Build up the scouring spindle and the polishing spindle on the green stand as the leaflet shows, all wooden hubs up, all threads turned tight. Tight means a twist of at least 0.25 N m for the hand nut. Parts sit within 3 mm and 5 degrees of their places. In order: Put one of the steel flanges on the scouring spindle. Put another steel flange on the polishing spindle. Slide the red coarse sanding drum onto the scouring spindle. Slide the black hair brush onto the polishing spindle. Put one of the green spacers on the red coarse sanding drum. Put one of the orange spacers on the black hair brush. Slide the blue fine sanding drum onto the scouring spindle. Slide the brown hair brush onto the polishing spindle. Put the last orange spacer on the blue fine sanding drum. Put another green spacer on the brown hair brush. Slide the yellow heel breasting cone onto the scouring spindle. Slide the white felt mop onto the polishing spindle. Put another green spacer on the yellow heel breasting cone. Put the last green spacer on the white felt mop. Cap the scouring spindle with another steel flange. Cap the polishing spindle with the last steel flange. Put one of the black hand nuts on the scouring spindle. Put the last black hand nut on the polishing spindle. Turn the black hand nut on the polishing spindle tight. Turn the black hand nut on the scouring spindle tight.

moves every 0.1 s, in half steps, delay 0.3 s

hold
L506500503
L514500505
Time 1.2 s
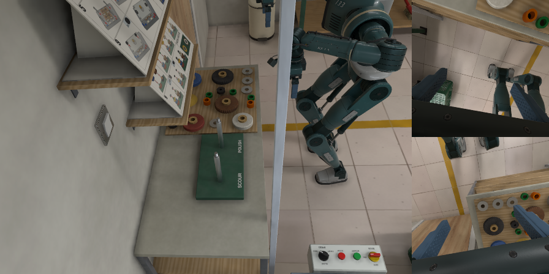C547 R542700606499600500498500400110e568658676 L554724515499600500502500600110e618668476

L514500505
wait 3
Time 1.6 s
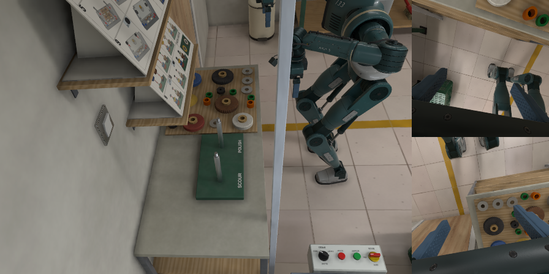C547 R542700606499600500498500400110e568658676 L556724516499600500502500600110e619669475

hold
B501503501
B501505502
B502508503
B503510503
B503513504
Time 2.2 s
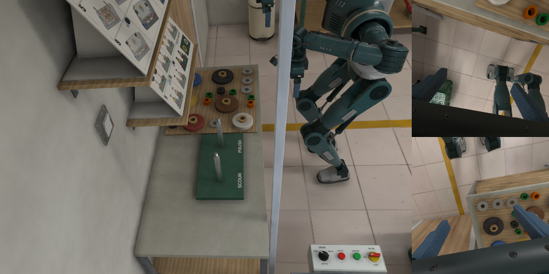C547 R542700606499600500498500400110e568658675 L556724516499600500502500600110e619669475

B504515505
B504518506
B505520507
B505522508
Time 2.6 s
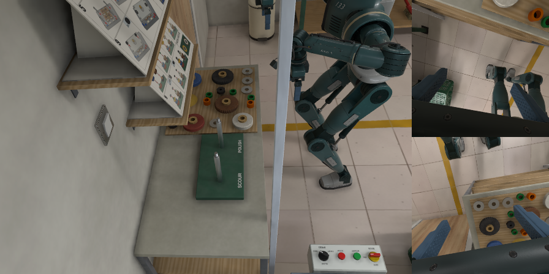C547 R541700600499600500499500400110e566658670 L556724511500600500501500600110e619669470

B506524509
B507526509
B507528509
B507530510
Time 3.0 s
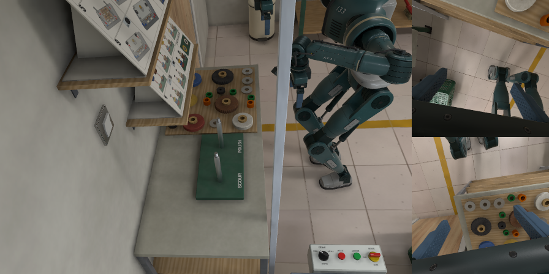C547 R539700589499600500501500400110e562658660 L555724500499600500499500600110e620669461

B507532511
B508533512
B509534512
B509536512
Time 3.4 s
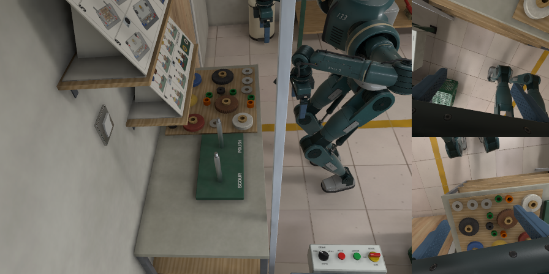C547 R536700574499600500504500400110e557658645 L555724485499600500496500600110e621670448

B509537512
B509538513
B509538513
B509539513
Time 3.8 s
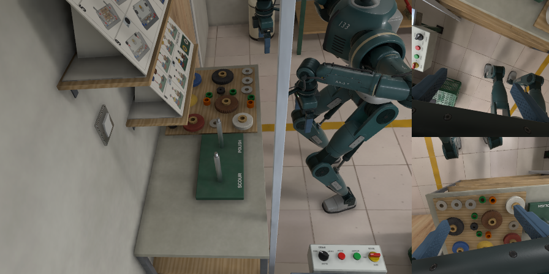C547 R533700555499600500508500400110e552658627 L556724467499600500492500600110e623670432

B509539514
B510540514
B510540514
B510540513
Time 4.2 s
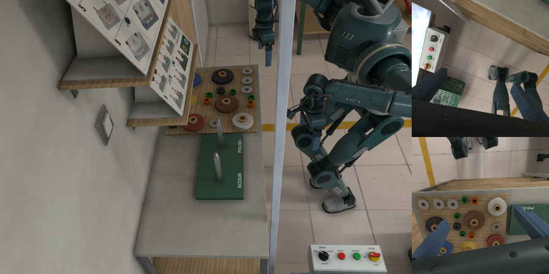C547 R531700534499600500512500401110e547658607 L557724447499600500488500599110e625670415

B509540513
B509539514
B509538514
B509538513
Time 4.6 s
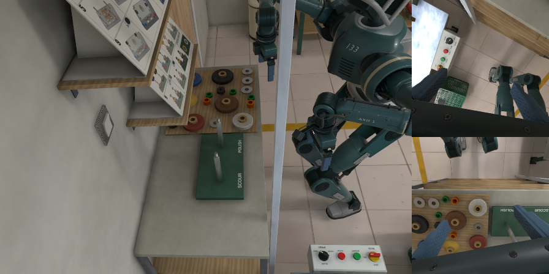C547 R529700512499600500516500401110e542658585 L559724426499600500484500599110e629670397

B509537512
B509536512
B509535512
B508534512
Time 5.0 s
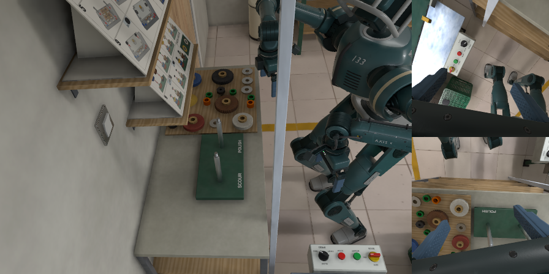C547 R529700490499600500520500402110e539658564 L562724405499600500480500598110e633670379

B508532511
B507530510
B507528510
B507527509
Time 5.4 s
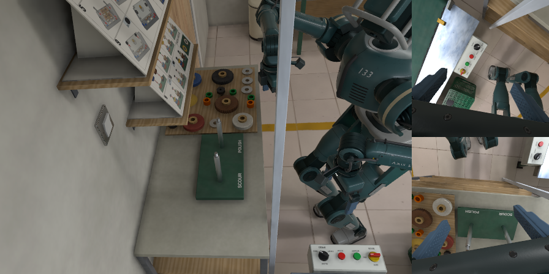C547 R529700470499600500523500403110e536658544 L566724387499600500477500597110e637670363

B506525509
B505523508
B505520507
B505518506
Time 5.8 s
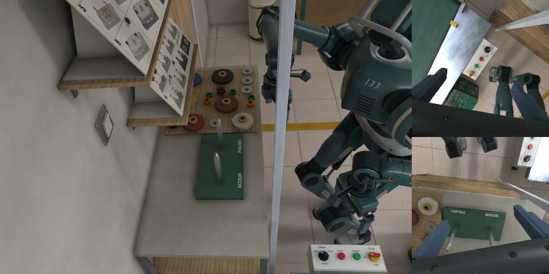C547 R530700454499600500526500404110e535658528 L569724372499600500474500596110e641670350

B504516505
B503513505
B503511504
B502509503
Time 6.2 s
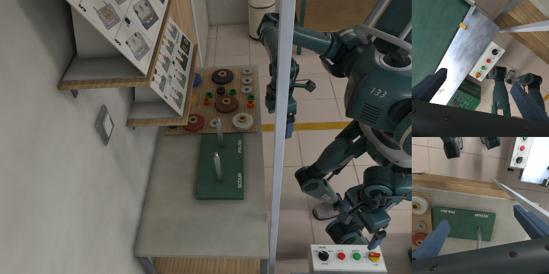C547 R531700442499600500529500404110e534658517 L572724361499600500471500596110e644670341

B502506502
hold
hold
hold
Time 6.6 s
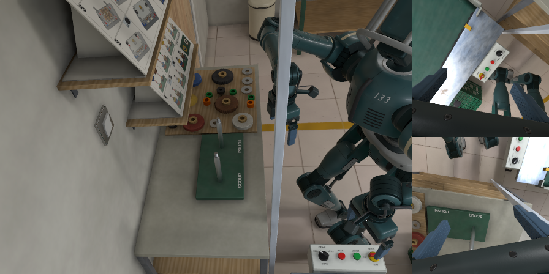C547 R532700436499600500530500405110e534658510 L573724355499600500470500595110e646670336

hold
hold
hold
R488506521
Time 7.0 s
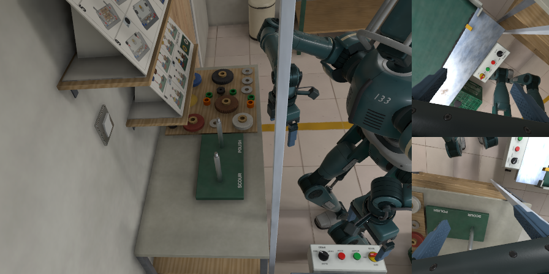C547 R532700435499600500530500405110e534658510 L573724355499600500470500595110e646669336

R474512542
R460520565
R453528580500504500500
R450534588500516498500
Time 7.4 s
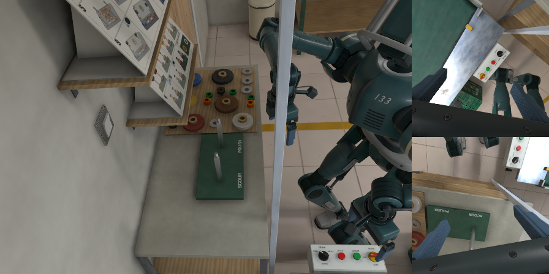C547 R530700438499600500530500405110e533658511 L573724354499600500470500595110e646669336

R450536588500532498500e501522578
R452536584502552496500e508518573
R455532580503568492495e510518565
R458528570499578490500e511518557
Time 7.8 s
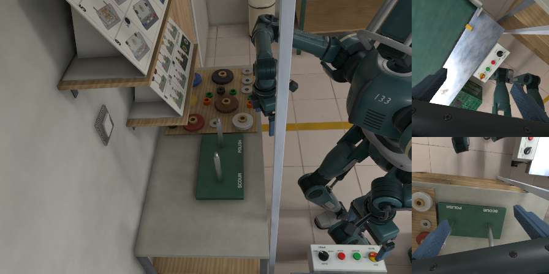C547 R519707455500600499522499402110e531664527 L573724354499600500470500595110e646670336

R462524561497582490485
R467520553495582488500
R469518549493580487487
R470518545491580487500
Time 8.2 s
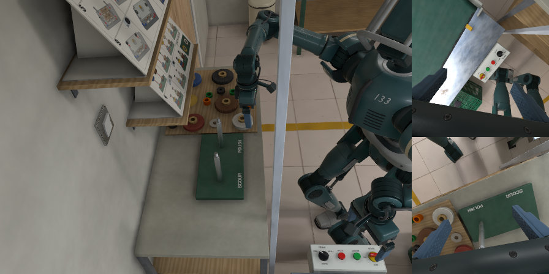C547 R510714472505600497469499405101e533668542 L573724354499600500470500595110e646670336

R470516544487580489487e522514550
R470514542485580491500
R470512542483580492493
R470516544478580496500
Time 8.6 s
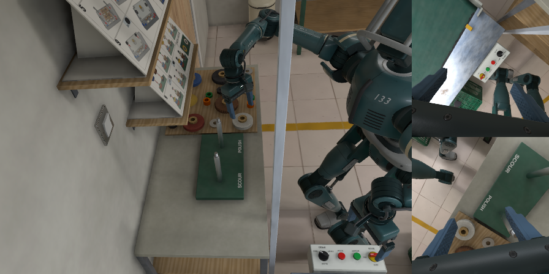C547 R503718482511598486420500440079e536673552 L573724354499600500470500595110e646670336

R470518545476580500500
R470520547474578502500
R465522549473576506500
R459532557471574511500
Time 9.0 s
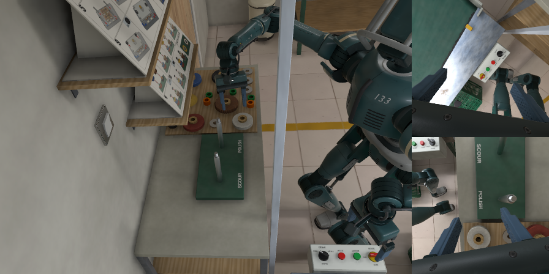C547 R496721492500594466400499497068e543677565 L573724354499600500470500595110e646670336

R452544564471570515500
R448556568474558518500
R448566564480544518500
R451574558484528517500
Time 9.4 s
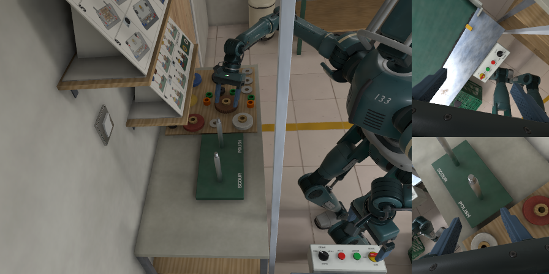C547 R487727504472584454415500552068e555685579 L573724354499600500470500595110e646670336

R455576550489516513500
R469566535495508508500
R484550519
R493526507e492496495 Le500500500
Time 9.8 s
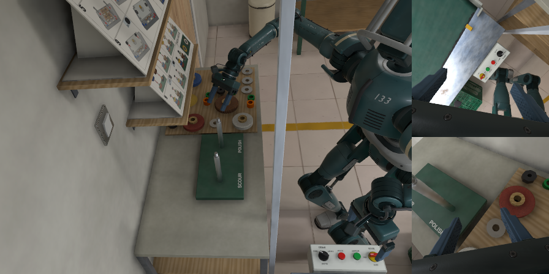C547 R476742517449572454433500574068e564692586 L573724354499600500470500595110e646670336

R498508504
hold
hold
R500504498500508500500
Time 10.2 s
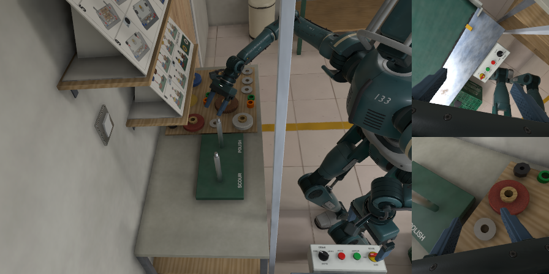C547 R473751520446571454435500576068e564694586 L573724354499600500470500595110e646670336

R500510498500516500500
R502514496500522498500
R502516498500524498500
R500524498500518500500
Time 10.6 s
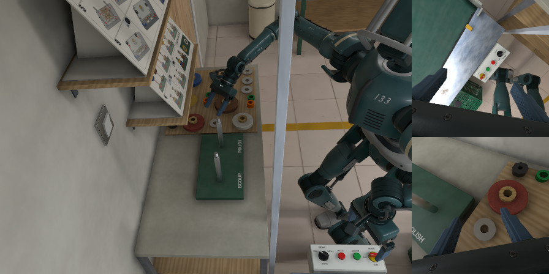C547 R473751520444571456438500578068e564693586 L573724354499600500470500595110e646670336

R500536500500512502500
R500554500
R500564500500502500500
R500556500
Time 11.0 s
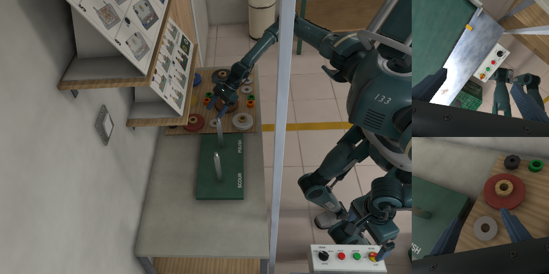C547 R473756520439571465450500586068e562694585 L573724354499600500470500595110e646670336

R502538502
R502518500
hold
hold
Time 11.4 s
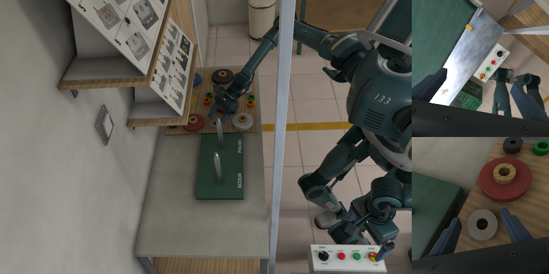C547 R473768520438571465451500587068e559696583 L573724354499600500470500595110e646670336

R500498500500502500460
R500500500500502500460
R500502500500500500460
R498500500500500500460
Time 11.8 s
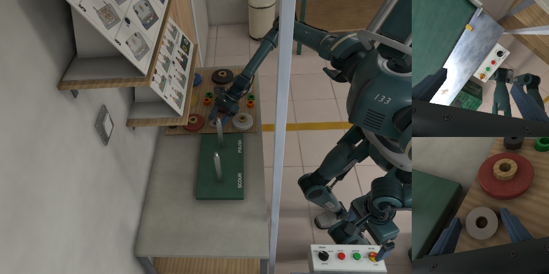C547 R473769520438571466451500587068e558697582 L573724354499600500470500595110e646670336

R500500500500500500490
R500500500500500500490
R500500500500500500490
hold
hold
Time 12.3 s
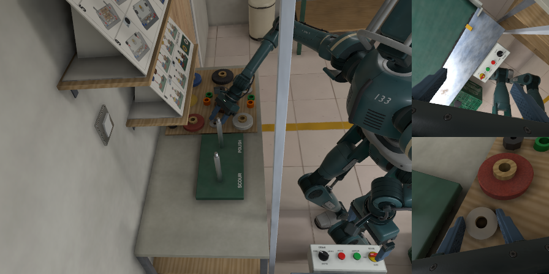C547 R473769520438571466452500588053e558697582 L573724354499600500470500595110e646670336

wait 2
R502476496
R507450491
R516426473500498500500
R528414456500494500500e513480509 Le500500500
R535412445500492500500
R538416437500490500500
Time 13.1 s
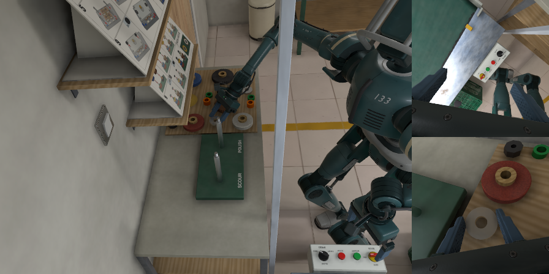C547 R474762518438571466452500588053e560696583 L573724354499600500470500595110e646670336

R538420431500488500500
R539422427498486500500
R537426423498486500500
R531428420500484500500
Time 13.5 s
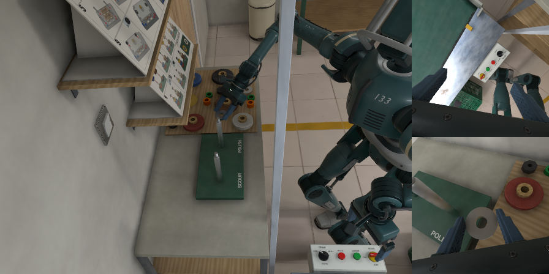C547 R482743506440571462446500584053e562692585 L573724354499600500470500595110e646669336

R520436411500478500500e455464464
R509448402500474500500e444460449
R489466399500474500500e439464440
R471480395500476500500
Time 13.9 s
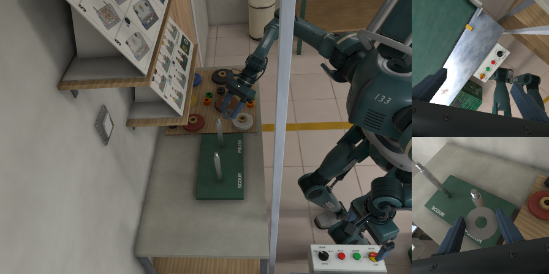C547 R490727489445571455437500578053e557688581 L573724354499600500470500595110e646669336

R463490396498480500500
R467494401498486502500
R479498420
R491502443500498500500
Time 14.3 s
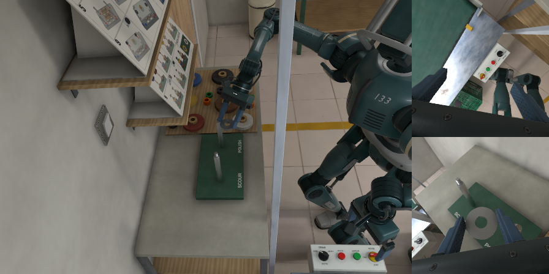C547 R487721467455571446423500564053e544680567 L573724354499600500470500595110e646669336

R497502472
R499500492
hold
hold
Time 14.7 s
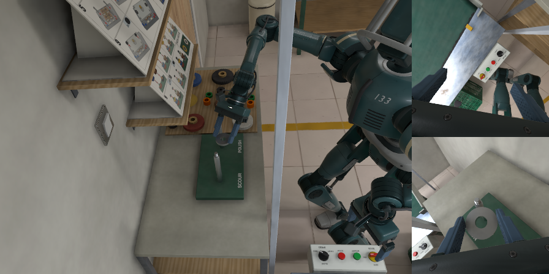C547 R483721451458571444420500560053e534678553 L573724354499600500470500595110e646669336

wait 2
R487500483e493494483
R475502468e485490463
R473502463e483496460
R479502470
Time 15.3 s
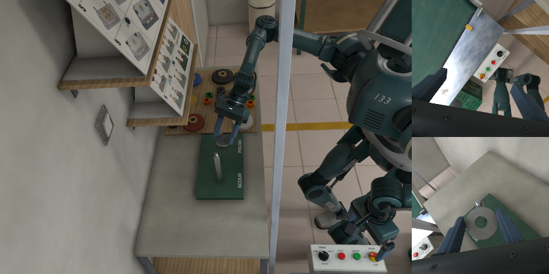C547 R483721450458571444420500561053e534678552 L573724354499600500470500595110e646669336

R484504476
R488508481
R491514487
R495520493
